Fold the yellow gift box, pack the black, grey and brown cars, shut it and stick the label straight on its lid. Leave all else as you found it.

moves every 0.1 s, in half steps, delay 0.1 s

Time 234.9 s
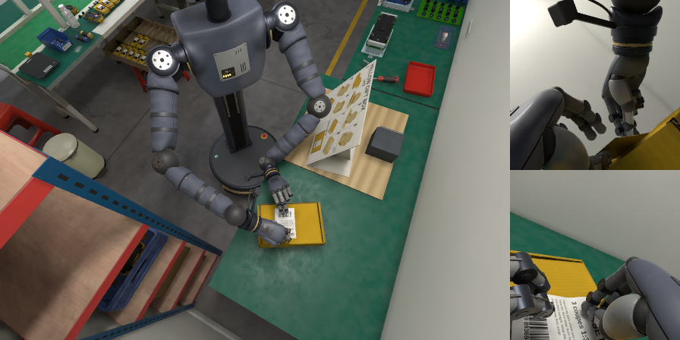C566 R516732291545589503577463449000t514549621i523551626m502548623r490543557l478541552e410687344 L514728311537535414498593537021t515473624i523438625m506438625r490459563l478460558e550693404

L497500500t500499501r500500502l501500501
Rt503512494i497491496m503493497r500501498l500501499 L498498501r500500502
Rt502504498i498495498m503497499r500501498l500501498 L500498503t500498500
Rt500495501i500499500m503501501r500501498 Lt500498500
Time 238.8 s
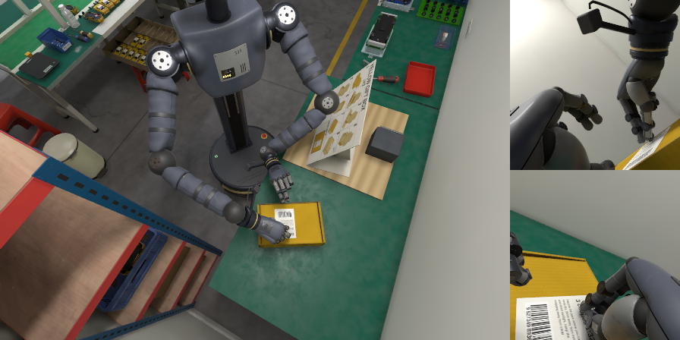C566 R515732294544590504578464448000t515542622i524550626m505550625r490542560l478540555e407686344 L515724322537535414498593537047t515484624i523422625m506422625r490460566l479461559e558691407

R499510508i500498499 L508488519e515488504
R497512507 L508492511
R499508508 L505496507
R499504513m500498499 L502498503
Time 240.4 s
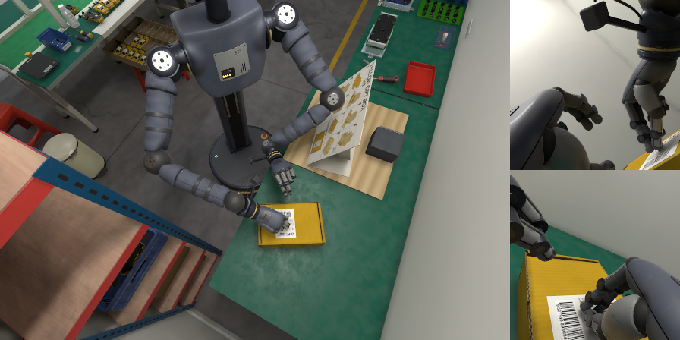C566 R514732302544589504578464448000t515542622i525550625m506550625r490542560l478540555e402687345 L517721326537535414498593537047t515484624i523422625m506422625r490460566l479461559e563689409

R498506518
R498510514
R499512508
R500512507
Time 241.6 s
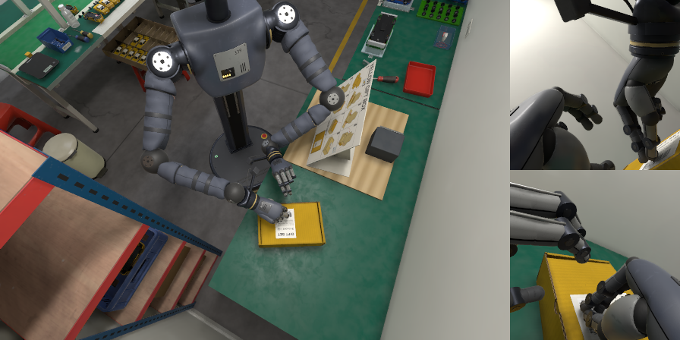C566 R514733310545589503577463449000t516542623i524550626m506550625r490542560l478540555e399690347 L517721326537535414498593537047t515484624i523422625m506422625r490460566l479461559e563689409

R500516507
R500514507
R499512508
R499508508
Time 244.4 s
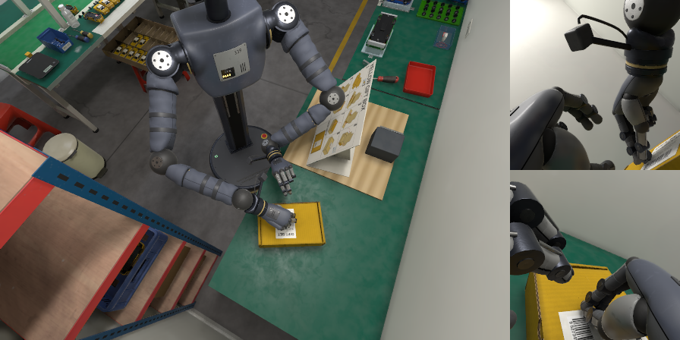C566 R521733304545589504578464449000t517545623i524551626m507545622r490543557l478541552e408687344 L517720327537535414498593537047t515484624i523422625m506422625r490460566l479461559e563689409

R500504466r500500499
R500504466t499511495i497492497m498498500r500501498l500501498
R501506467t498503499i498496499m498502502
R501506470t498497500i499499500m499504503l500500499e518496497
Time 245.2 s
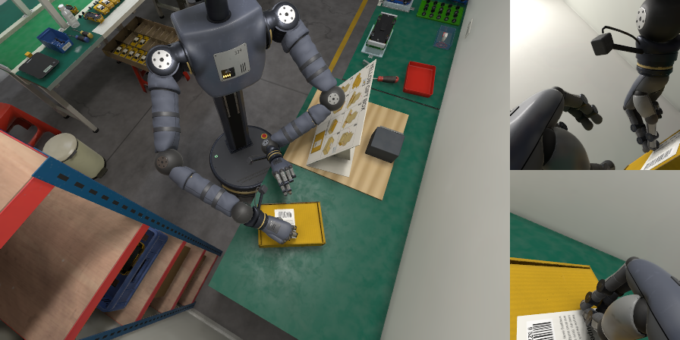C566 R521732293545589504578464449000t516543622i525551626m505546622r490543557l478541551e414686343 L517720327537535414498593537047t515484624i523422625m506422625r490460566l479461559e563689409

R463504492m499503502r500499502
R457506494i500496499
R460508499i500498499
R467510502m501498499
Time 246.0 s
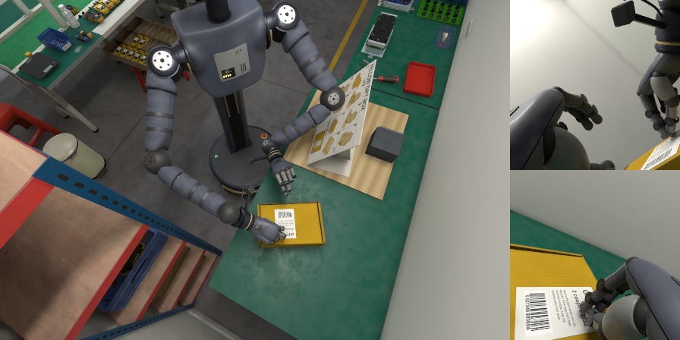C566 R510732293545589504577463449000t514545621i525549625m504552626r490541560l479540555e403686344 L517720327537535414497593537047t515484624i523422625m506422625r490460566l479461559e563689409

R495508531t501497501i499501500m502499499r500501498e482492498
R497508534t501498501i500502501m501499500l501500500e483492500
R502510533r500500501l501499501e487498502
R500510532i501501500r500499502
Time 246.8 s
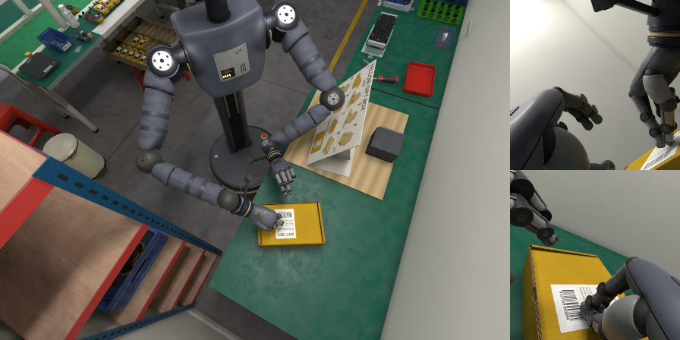C566 R508732304545589503578463449000t514543622i524548625m506551626r490541560l478540555e396685345 L517720327537535414498593537047t515484624i523422625m506422625r490460566l479461559e563689409

R499510533
R499510530
R499512523
R499512516t500499500
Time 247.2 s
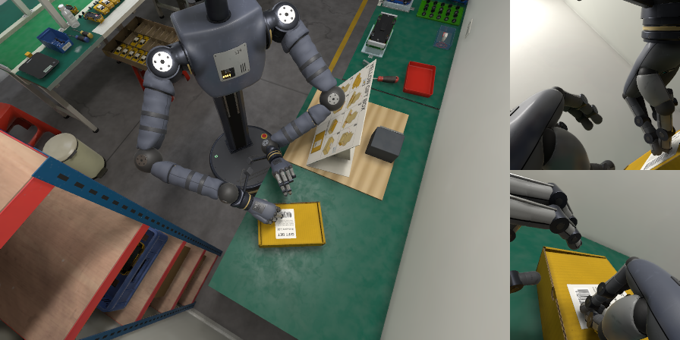C566 R508733311545589503577463449000t514542622i524548625m506551625r490541560l478540555e393688347 L517720327537535414498593537047t515484624i523422625m506422625r490460566l479461559e563689409

hold
Ri501503501
Ri501503501
Rm500497499
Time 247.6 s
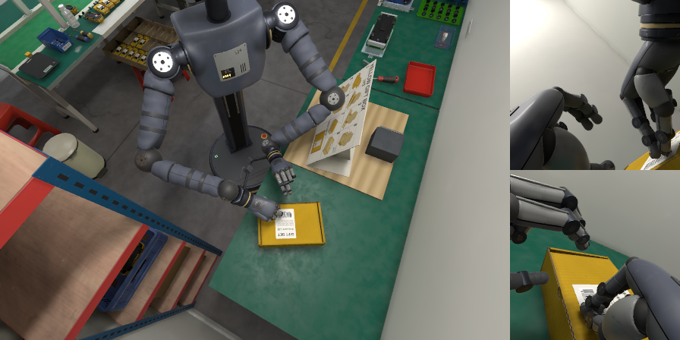C566 R508733312545589503577463449000t514541622i524548625m506551625r490541560l478540555e393689348 L517720327537535414498593537047t515484624i523422625m506422625r490460566l479461559e563689409

R500510503i502505501r500500501 Lt500504500i500496500m500496500
R498500501t500493501i501509502m500505500r500500502l501500501 L500498500t500508500i500492500m500492500
R497488502t500479502i502523503m500516501r500500503l501499502 L501496502m500493500
R493470500t500472501i502528501m500526500r500501503l500499504 L504490502
R487454499t500477501i500526500m500520500r500500502l500499504 L502486503
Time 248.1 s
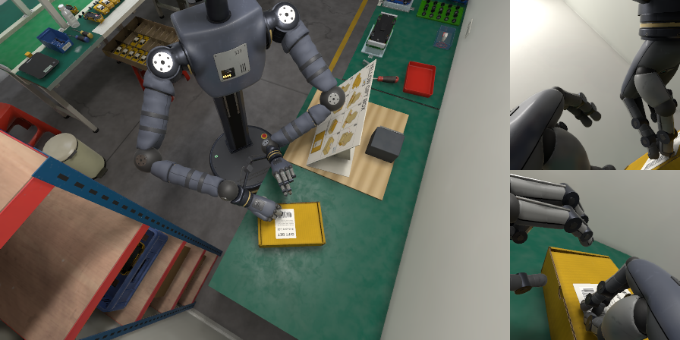C566 R508732313544590504578464448006t514534623i525555627m506557625r490541562l479540556e392688348 L517720327537535414498593537060t515490624i524416625m506416625r490460566l479461559e563688409

R478448501i499515497m500514499r500500502l500500502 L501482504
R468444500t501496500l500500501 L503480505
R462442502i499502499r500499501e459462497 L503478505
R457446506r500499501 L503478505
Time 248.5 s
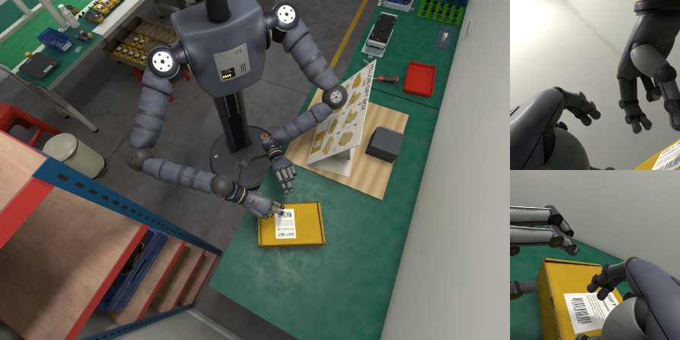C566 R503721313544590504578464448052t514512624i525580626m506579625r490541564l479539559e387683347 L518716328537535414497593537063t515492624i524414625m506414625r490460566l479461559e565687410

R454452508t501501500i499500499m500501500 L503478505
R455458510 L503480505e509486499
R463468510t500501501r500500501 L503482505e508486497
R473478507 L502486503
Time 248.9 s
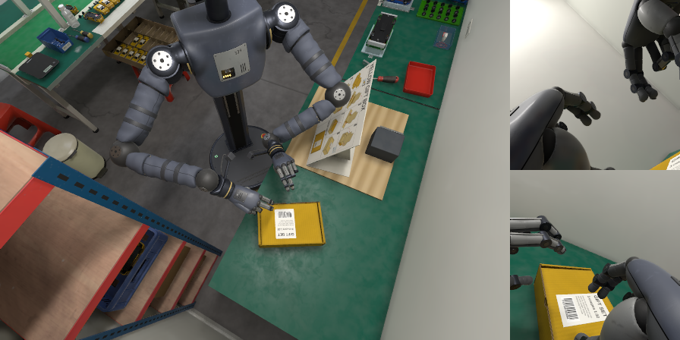C566 R493710314544590504578464448052t515513624i524580625m506580625r490540565l478539559e377676349 L518711329537535414497593537063t515492624i524414625m506414625r490460566l479461559e567684410

R482486506 L501492502
R489492505 L501494502
hold
R498500501
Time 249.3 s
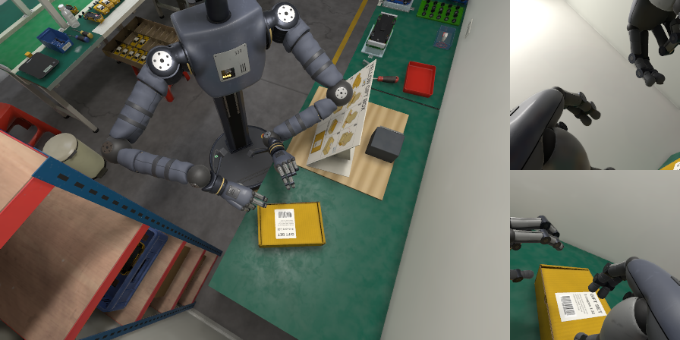C566 R489707316544590504578464448052t515513625i524581625m506580625r490540566l478539560e372673350 L519709329537535414498593537063t515492624i524414625m506414625r490460566l479461559e568683410

R500500500
hold
hold
hold
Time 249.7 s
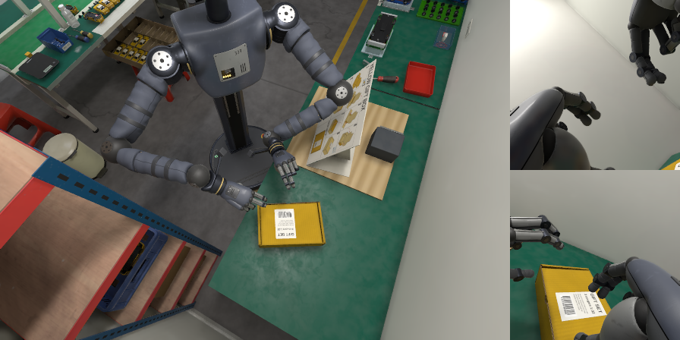C566 R489706316544590504578464448052t515513625i524581625m506580625r490540566l478539560e372673350 L519709329537535414498593537063t515492624i524414625m506414625r490460566l479461559e568683410

hold
hold
hold
hold
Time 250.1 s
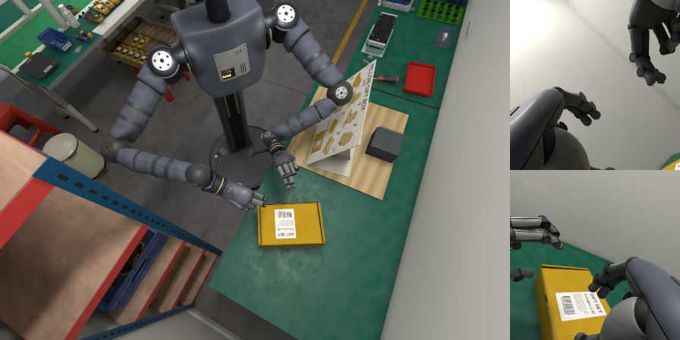C566 R489706316544590504578464448052t515513625i524581625m506580625r490540566l478539560e372673350 L519709329537535414498593537063t515492624i524414625m506414625r490460566l479461559e568683410

R500500500
done
